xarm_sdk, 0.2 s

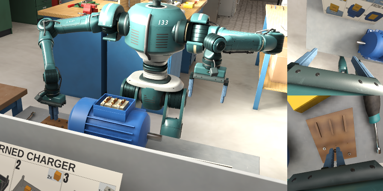R 347 -381 57, 1 0 -100, 0 -100 0, 9. L 378 316 325, 0 -1 -100, 0 -100 1, 110. Base. Camera 1507 409 850, -86 -26 -44, -31 95 5
right.set_servo_cartesian([346.6, -381.4, 57.3, 179.9, -0.3, 0.1])
right.set_gripper_position(70)
left.set_servo_cartesian([378.1, 315.8, 324.8, 179.5, 0.0, 0.0])
left.set_gripper_position(850)
base.move(0.0, 0.0, 0.0)

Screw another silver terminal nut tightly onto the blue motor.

right.set_servo_cartesian([346.7, -368.7, 104.5, 179.8, -0.1, 2.5])
right.set_gripper_position(0)
left.set_servo_cartesian([378.2, 315.8, 324.6, 179.5, 0.0, 0.0])
base.move(-0.1, -0.1, 0.0)
